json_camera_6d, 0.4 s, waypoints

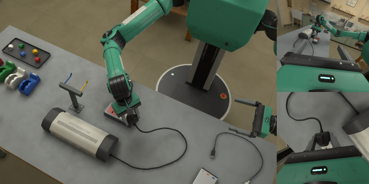R -28 119 1163, 23 70 68, -85 48 -21, 49. L 365 84 1007, -94 -26 21, 32 -85 41, 110. Camera 1141, 4 -54 -84
{"right": {"position": [-0.028, 0.119, 1.163], "rotation": [0.474, 0.531, -0.702, -0.851, 0.482, -0.210], "gripper": 0.049}, "left": {"position": [0.365, 0.084, 1.007], "rotation": [-0.072, -0.451, -0.889, 0.324, -0.854, 0.407], "gripper": 0.110}}

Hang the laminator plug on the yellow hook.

{"right": {"position": [-0.117, 0.004, 1.197], "rotation": [0.364, 0.566, -0.740, -0.911, 0.381, -0.157], "gripper": 0.039}, "left": {"position": [0.364, 0.083, 1.007], "rotation": [-0.073, -0.453, -0.889, 0.323, -0.854, 0.408], "gripper": 0.110}}
